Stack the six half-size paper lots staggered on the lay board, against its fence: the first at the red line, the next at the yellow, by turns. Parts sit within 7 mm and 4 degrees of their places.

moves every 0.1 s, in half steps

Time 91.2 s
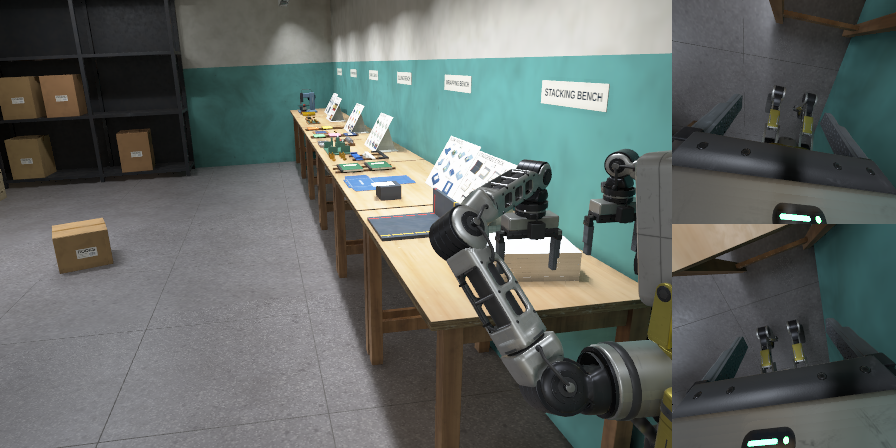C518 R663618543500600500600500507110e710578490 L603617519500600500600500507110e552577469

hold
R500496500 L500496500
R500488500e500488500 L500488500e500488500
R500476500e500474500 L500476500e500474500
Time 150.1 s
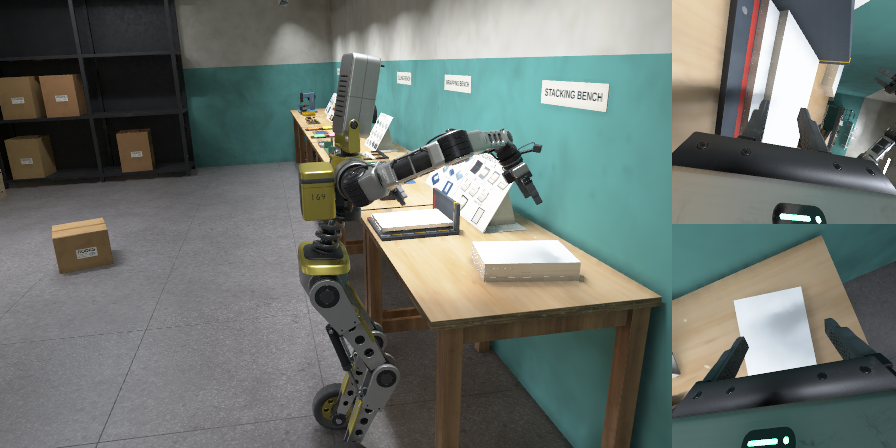C518 R653612647550586490494491401107e579559598 L572652809544554428508418444040e496624798

R506512508 L536460460500504502500e506490506
R506514508 L546464431500504500500e504500502
R506514508 L552466421498504498503e510504499
R507514510 L553466415498504498500e518506499
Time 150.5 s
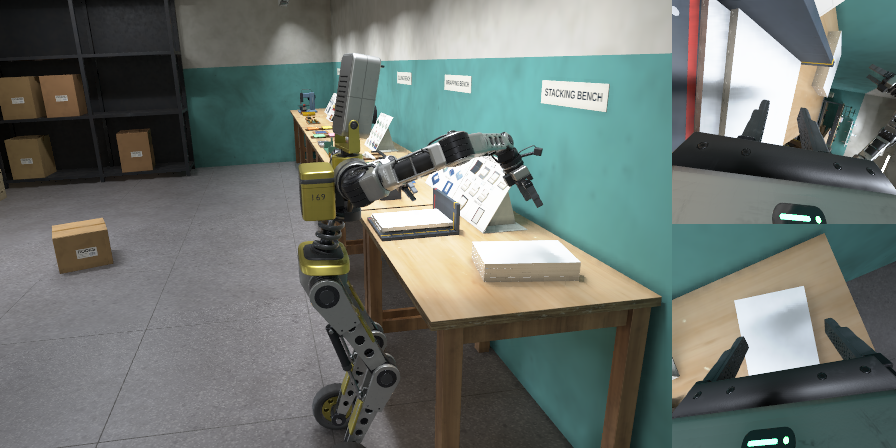C518 R655615648549586490494491401107e580561600 L581645796541554427507418444040e498624798

R509516510 L553466413498504500500
R509514510 L553466413498504500500
R509514510 L555466415498504500500
R507514510 L555466415498504498500
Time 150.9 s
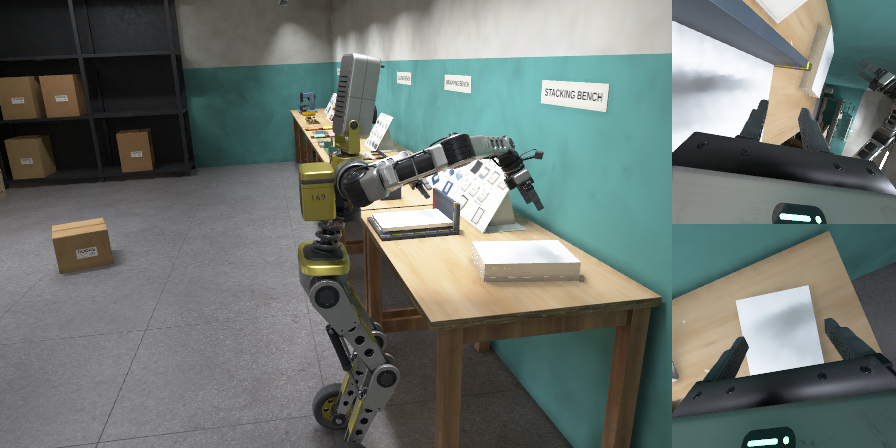C518 R657619651549586490494491401107e582563603 L595636776538553425505417444043e504624799

R507516510 L555468415498504498500
R509516510 L555468415498504500500
R509516510 L555470413498504500500
R507522514 L555480411498504498500
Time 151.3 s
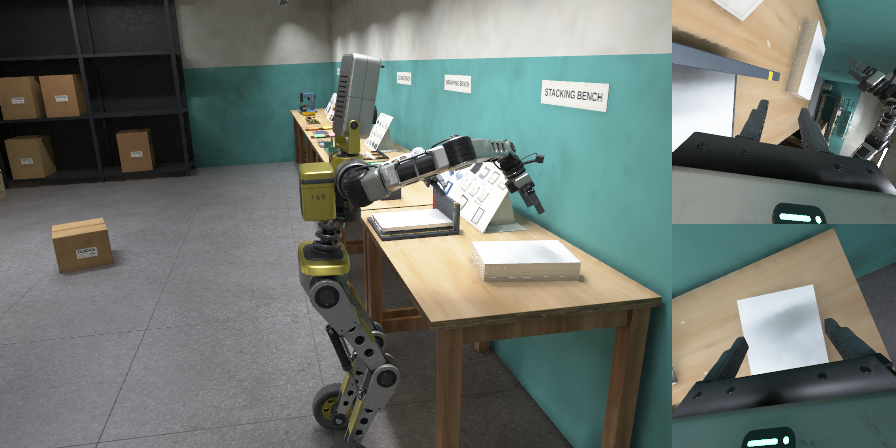C518 R658622653549586490494491401107e583565605 L605631760536553423503417445043e517625796

R507528518 L555490411498504498500
R507530520 L555498409498504500500
R507532522 L555502409498504500500
R507534524 L555504409500504500500
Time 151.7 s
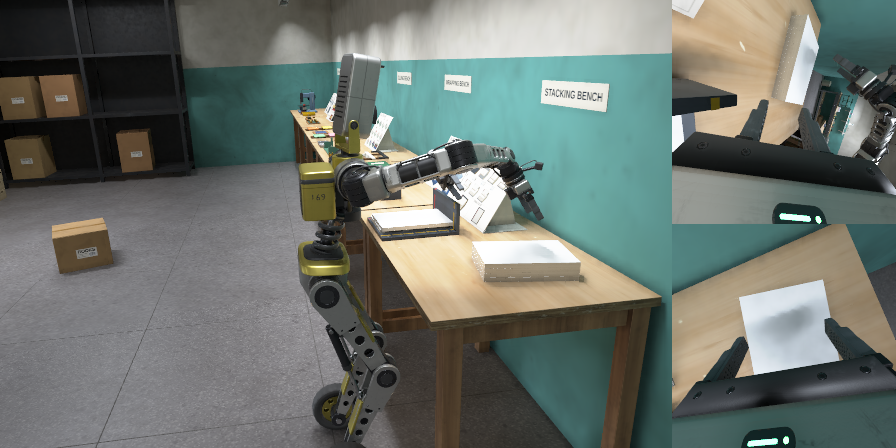C518 R660629658549586490494491401107e585568610 L619630738533552421501416446043e533629789

R507534524 L555504409500504498500
R507534522 L555504409498504498500
R507534522 L555506409500504500500
R507534522 L555506409500504500500
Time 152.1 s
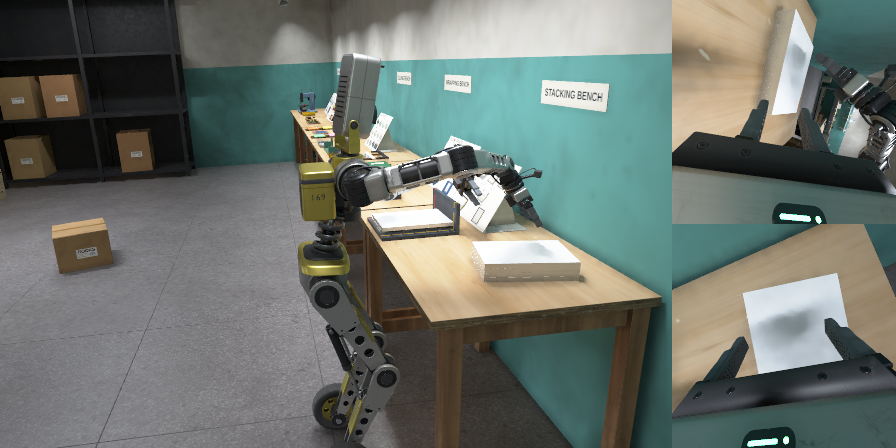C518 R661637663549586490494491401107e587573615 L631631718530552420499416446043e548630777

R507536524 L553504411500504500500
R507534522 L553506413500504500500
R505532520 L550506417
R505524516 L537504436500502498500
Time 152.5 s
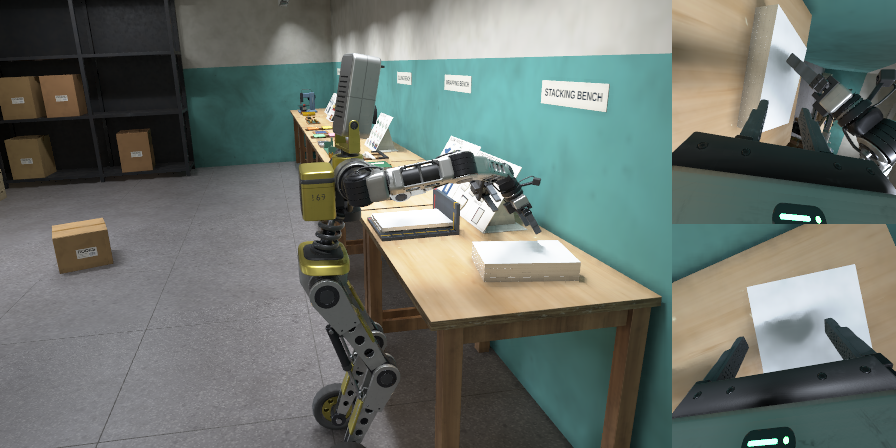C518 R662644667549586490494491401107e588578621 L643632700527552419497416446043e560628763

R503514510 L524502461
R500506506 L513500481
hold
hold
hold
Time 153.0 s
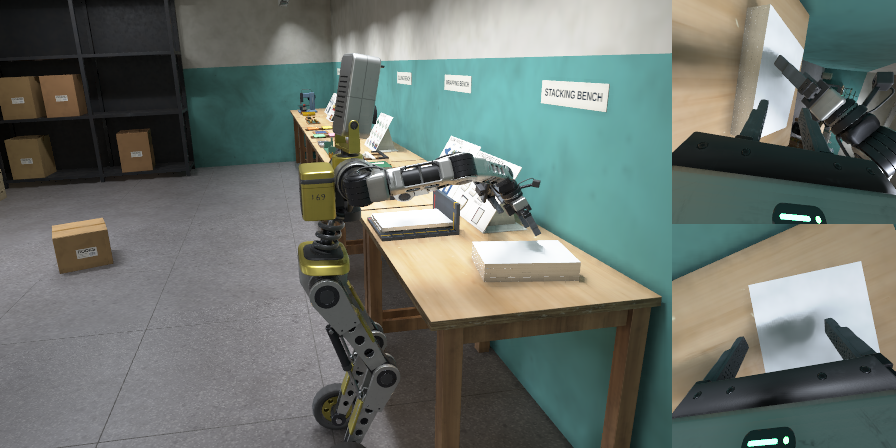C518 R663645668550586490494491401107e589579622 L645632696528551419497416446043e564626758

R500512502 L500510502
R500528506 L500522502498500500500
R500546506 L500538500
R502554506 L500548500498500500500
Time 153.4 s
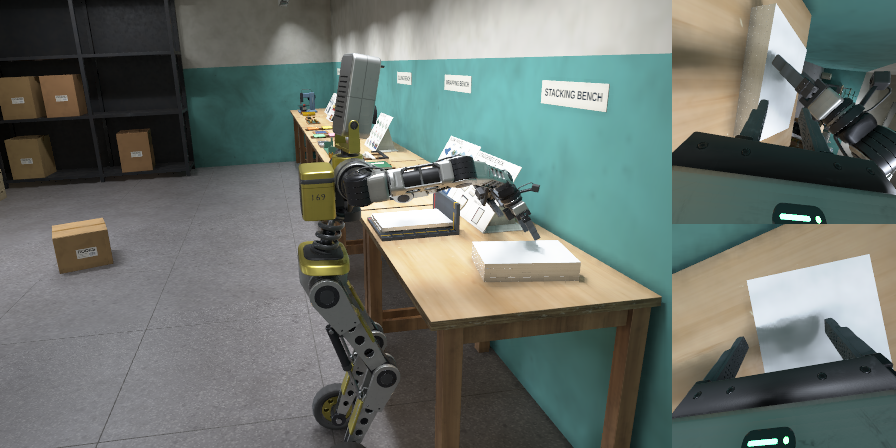C518 R663651669549586490494491401107e589583624 L645637697528551418497416447043e562628758

R500548504 L500540500498500500500
R500534502500500500495 L500528500
R500528494 L500512498
R500528492500500500495 L500504496
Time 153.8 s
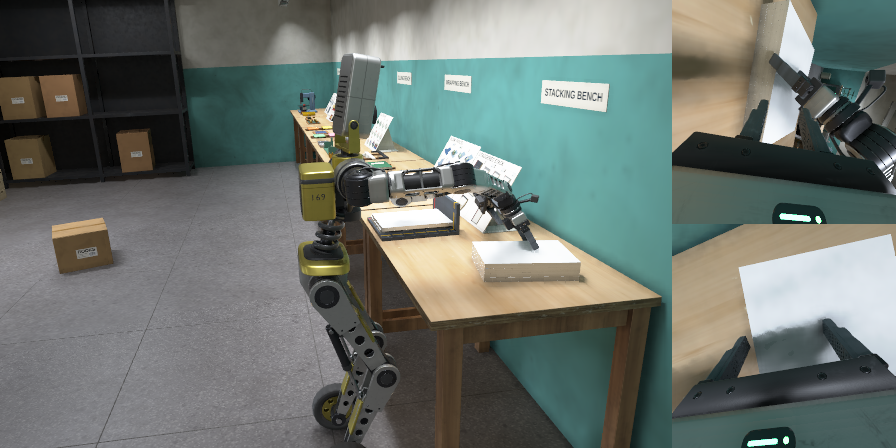C518 R663659669549586489494491401102e589587625 L645643696527550418497415447043e561631757

R500530492 L500502494
R498532496500500502495 L502504494
R498532496 L504504494
R498532498504498504495 L504502494
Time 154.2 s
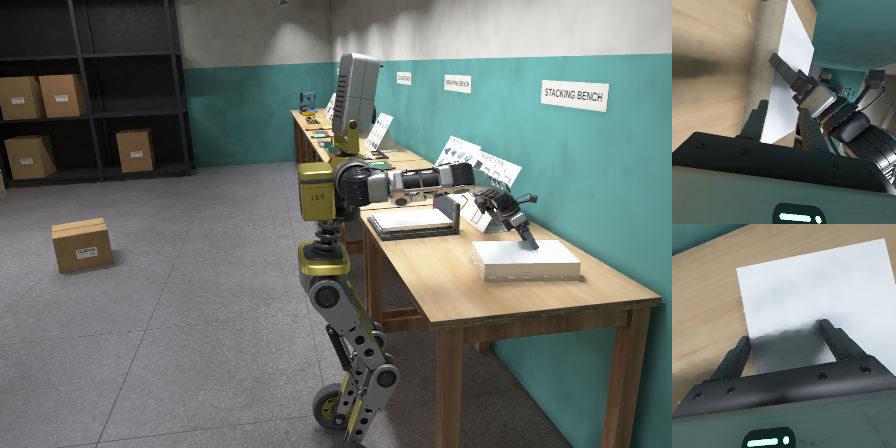C518 R663659669551585487494489401095e589587626 L644643695528550418496415447043e561631757

L504502494
R498532498506500506495 L504502494
R498528498512500505500 L504502494
R498524498522500503500 L504502492
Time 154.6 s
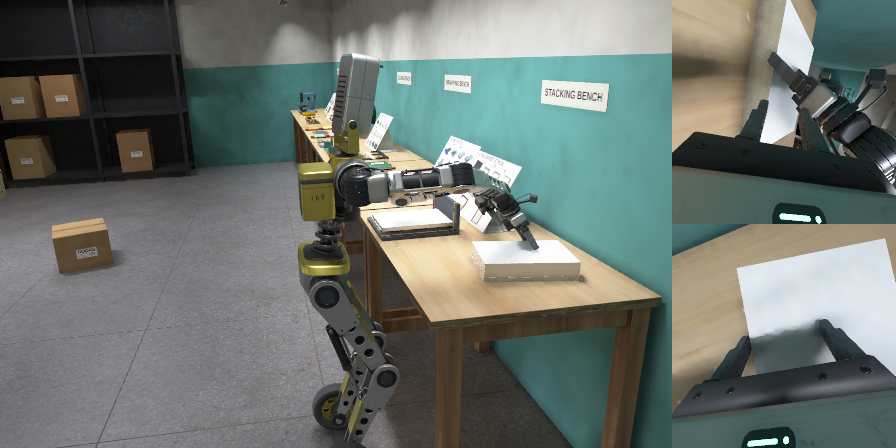C518 R663659669551585488494490401094e589587625 L644643694528550418497415447043e561631756

R498520498534498502500 L505506486
R498520498540498502504e496500436 L507512482
R498520498542498502500e494506434 L511518475
R498522498542498502504 L514522471
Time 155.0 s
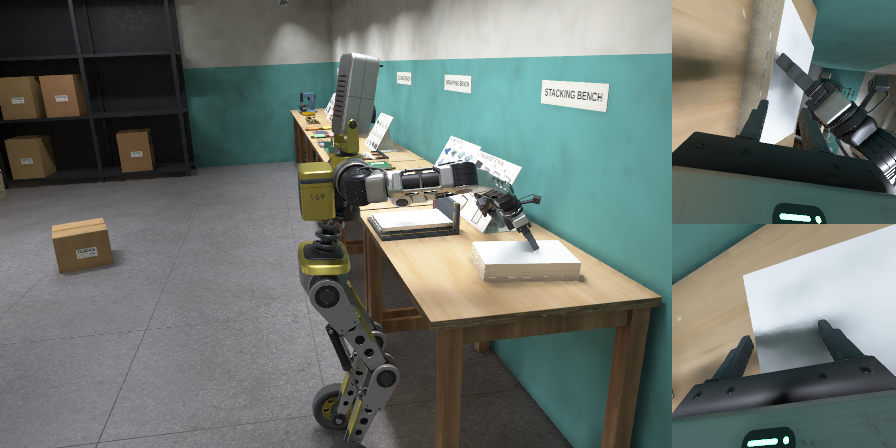C518 R663656668553585504494508400091e589585614 L645644691528550418496415447043e562631753

R498522498544498502500 L518526461
R498524498544498502504 L520532455
R498528502532498502500 L521536447
R498534504516498505504 L521538443500500502491
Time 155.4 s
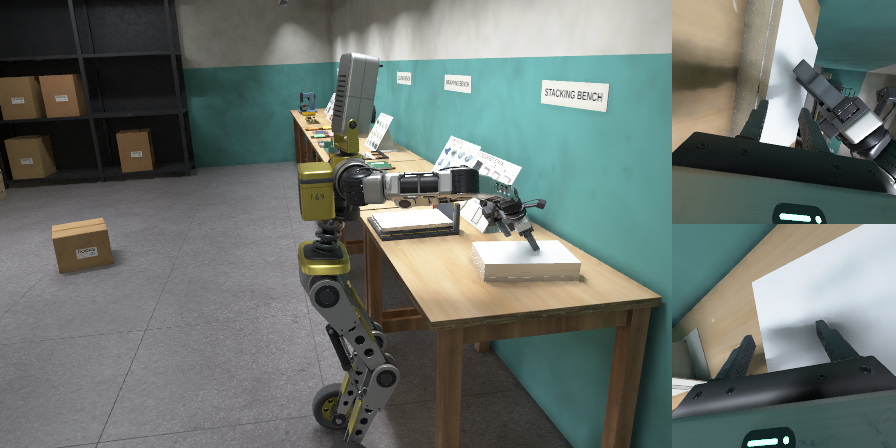C518 R663654666554580526495534406085e587586603 L649651680527550418496415447043e565631745

L521534449
R498536504506500506504 L518530457
L513520473500498500500
R498536502506500504504 L507512488500498500466
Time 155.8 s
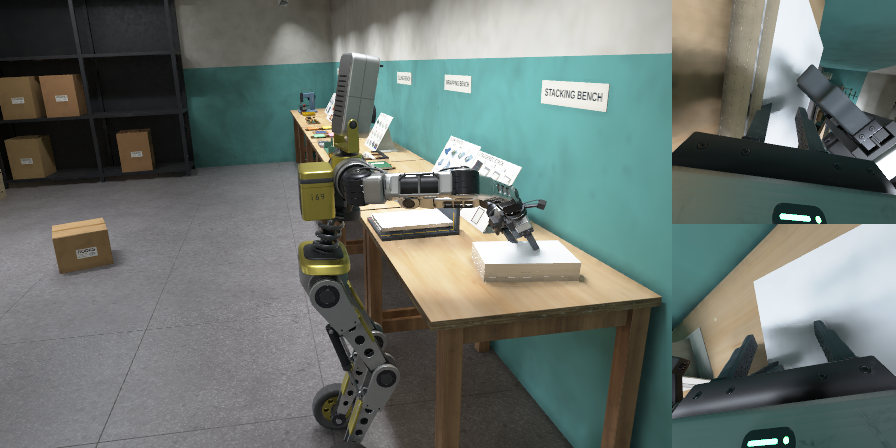C518 R663654667554580527496535406080e587587603 L652656671527550418497415448034e568628736

L506506496
R498536500504500506504 L506504498
hold
R498536498502500506504 L506502498
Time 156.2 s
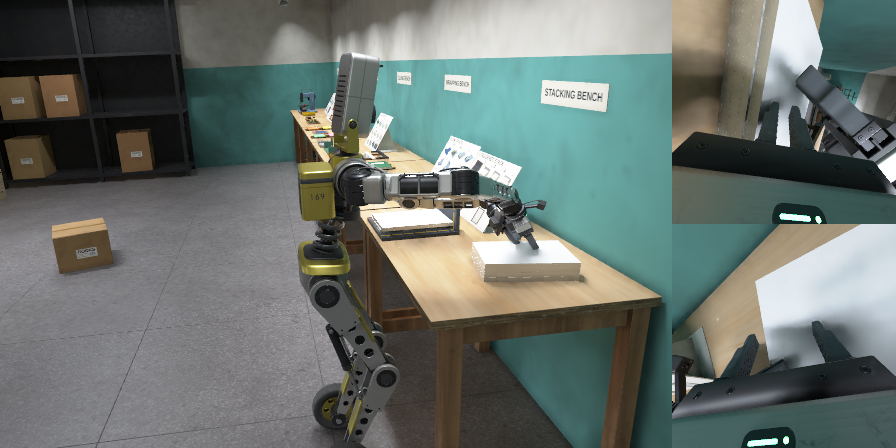C518 R663654668554579528496536407075e587587603 L652656671528549418497415448016e568628736

hold
R498534494502502506504
hold
hold
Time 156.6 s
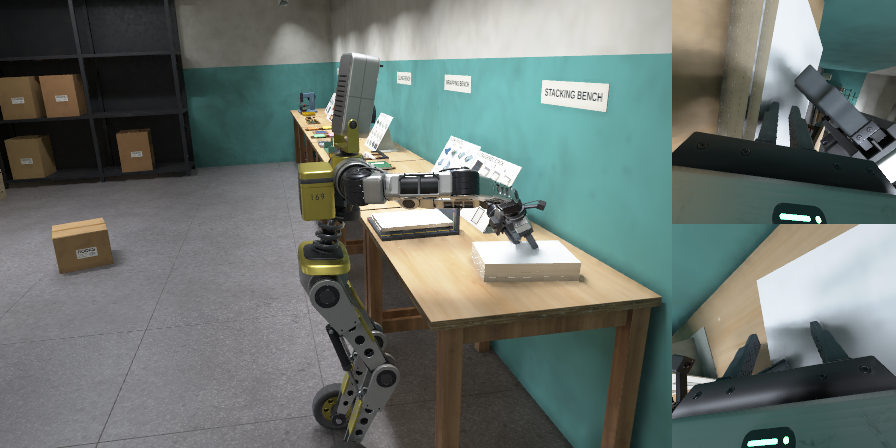C518 R663654668554579529496537407071e587587603 L652656671528550418497415448016e568628736

R497522490496500506510
R497508488492502506514
R497484482486502505500 L504500500
R499458474482502503511 L504494508
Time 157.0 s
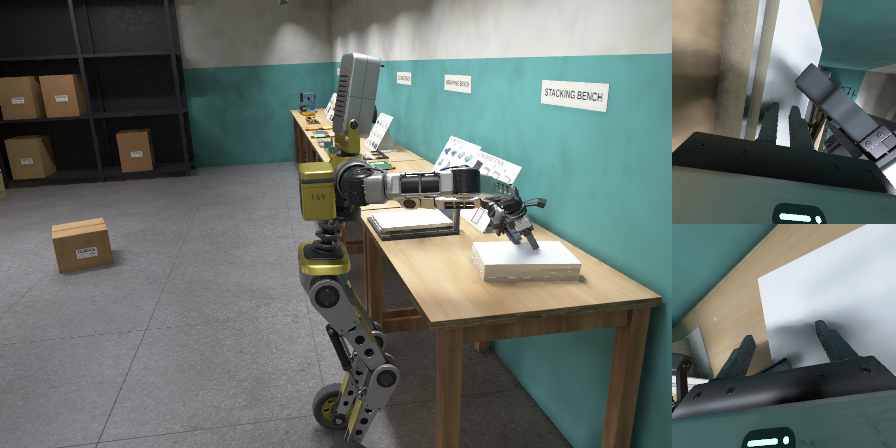C518 R663653668553581526495534406084e587585603 L652656670526549417496414449016e568628735

R499436482480500501500 L503484514
R493436482478500501504 L501470522502498500500
R489448479478500503500 L498452536502498498500
R488456473478500503505 L495438552502496498500e497494556
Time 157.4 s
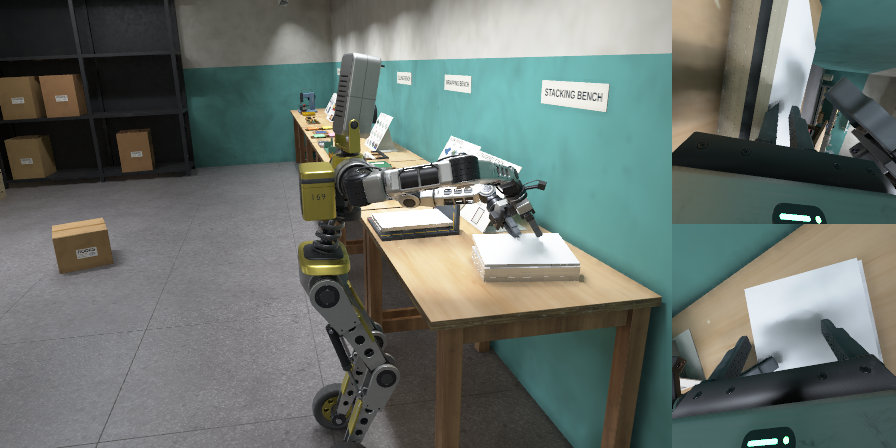C518 R662640662552585511495516402098e586576604 L652650675528551419498416446016e568628740

R488458473480500503500 L492428569502494500500
R488458473480500503504 L490422577502496500500
R488460473480500501500 L490418579504496498500
R489462475482500501500 L492420579504494498500
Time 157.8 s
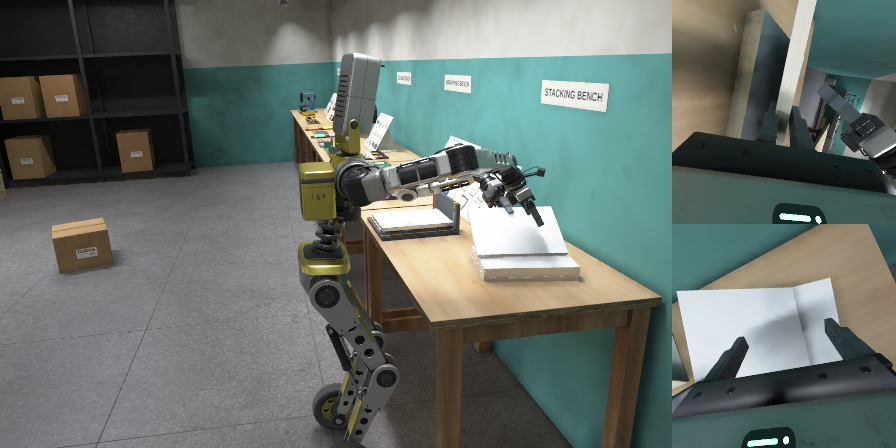C518 R660632657551586500495503400107e584570604 L650637689530554422499418443016e566625754

R489464477484502503500 L490420579502494498500
R489468479488502503500 L486422579500494500500
R489474485492500500500 L472432576500496498500
R489478487 L456444571500500498500
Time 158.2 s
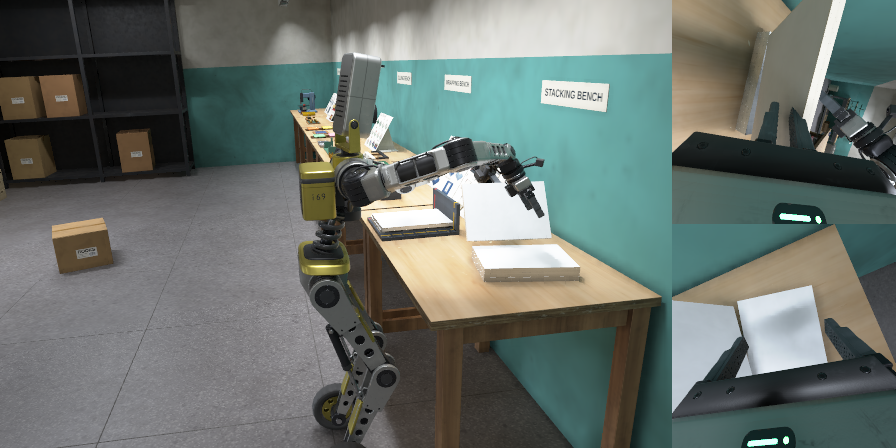C518 R657624651550586490494492400107e583565603 L646620708534558426502421439016e564619765

R491480488 L436460566498504498500
R491480490 L423470564496508498500
R490482493 L413480563496508498500e440512567
R489482491 L409482561496508498500
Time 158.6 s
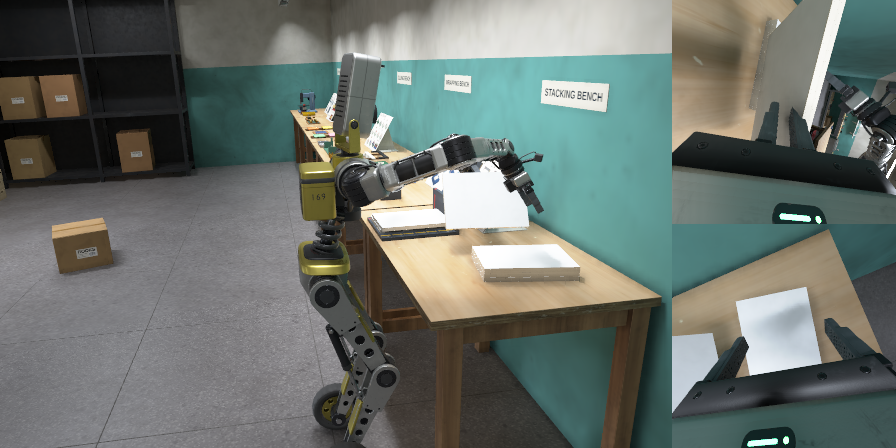C518 R656620649550586490494492401107e581563601 L630614722531558425499421439016e553621778

R491482490 L405484561496510500500
R491482490e492484494 L407482561496510500500
R491484490 L409484563498510500500
R494488492 L409484563498508498500
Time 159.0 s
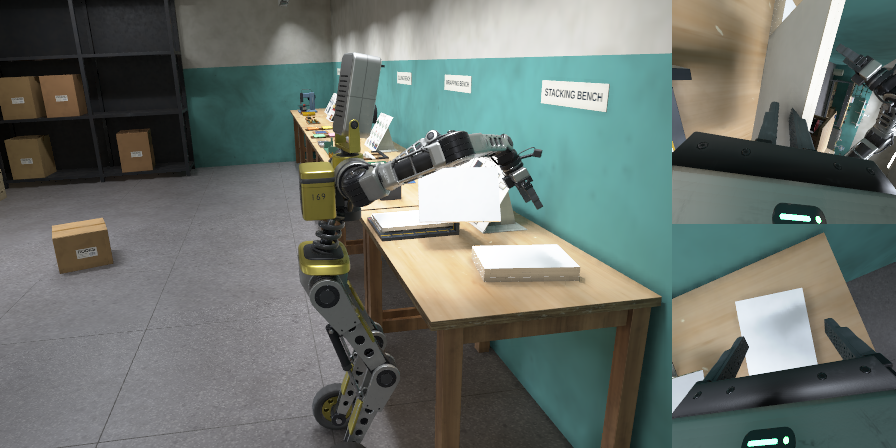C518 R654616647550586490494492401107e579560599 L609612735525559423495421439016e538621791

R496494496 L411488565496508498500
R498496498 L414494569496508500500
L418500575496506500500
L422506578
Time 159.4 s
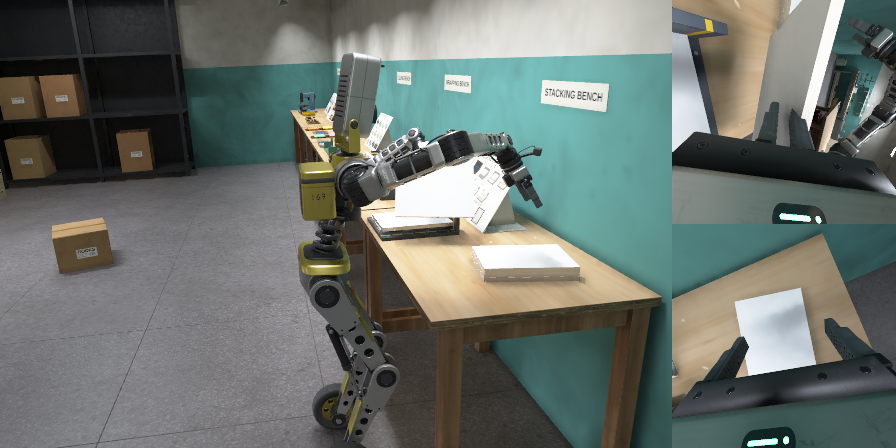C518 R654615647550586490494492401107e579560598 L592611748521558422492421439016e518618799

L424508580496504500500e419504512
L426510582498504500500
L435512586498500500500e442522493
L443512589496494500500e438504497
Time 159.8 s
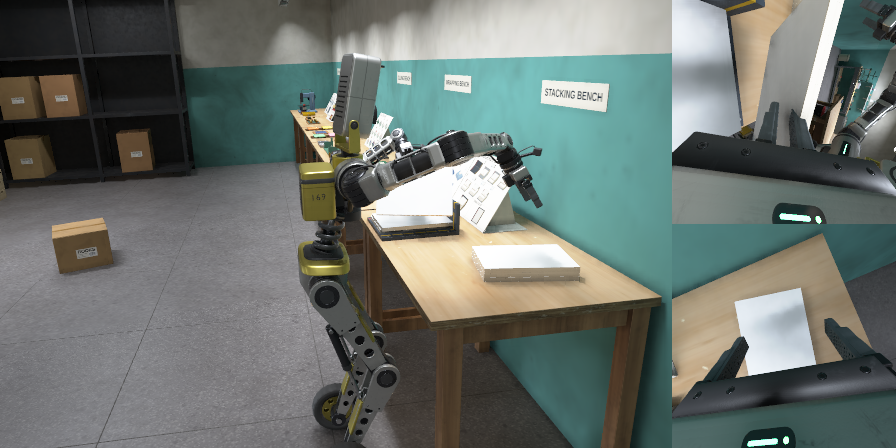C518 R654615647550586490494492401107e579560598 L576614765520559422491421439016e503620800

R498500500 L455508595496484500500e438492499
L467506600496476498500e444484501
L481512599496472498500e458490498
L491524591494472500500e470494498
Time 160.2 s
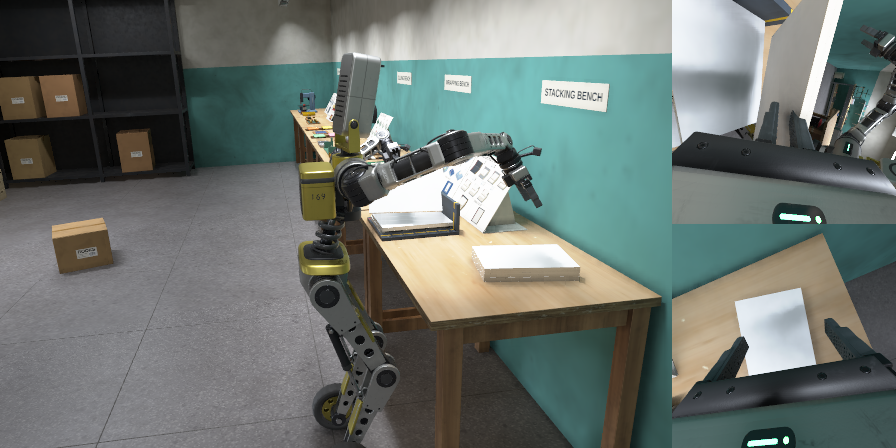C518 R653615647550586490494492401107e579560598 L566616785530558424498421439016e491618800

L498544570492478500500e474500495
L501564548490484499500e479514491
L504586528488490499500e487526487
L507600514488494499500e495530486
